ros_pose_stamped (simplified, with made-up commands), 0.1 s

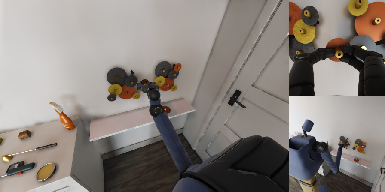R 809 -446 404, 92 -30 -26, 31 95 -2, 12, tips 0 -16 157, 15 20 160, -15 17 160. Base. Head -30 38. Camera 130 -48 885, 69 -39 -61, -50 -87 0
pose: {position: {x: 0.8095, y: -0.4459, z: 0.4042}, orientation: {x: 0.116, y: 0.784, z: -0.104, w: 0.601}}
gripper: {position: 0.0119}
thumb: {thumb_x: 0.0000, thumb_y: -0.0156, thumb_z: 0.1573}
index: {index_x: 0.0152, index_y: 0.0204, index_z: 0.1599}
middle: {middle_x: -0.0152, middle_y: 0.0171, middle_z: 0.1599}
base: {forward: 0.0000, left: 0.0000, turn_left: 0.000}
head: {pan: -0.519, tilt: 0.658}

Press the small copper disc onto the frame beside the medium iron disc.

pose: {position: {x: 0.8242, y: -0.4051, z: 0.4434}, orientation: {x: 0.077, y: 0.740, z: -0.063, w: 0.665}}
gripper: {position: 0.0000}
thumb: {thumb_x: 0.0000, thumb_y: -0.0078, thumb_z: 0.1530}
index: {index_x: 0.0152, index_y: 0.0133, index_z: 0.1562}
middle: {middle_x: -0.0152, middle_y: 0.0106, middle_z: 0.1566}
base: {forward: 0.0003, left: 0.0000, turn_left: 0.000}
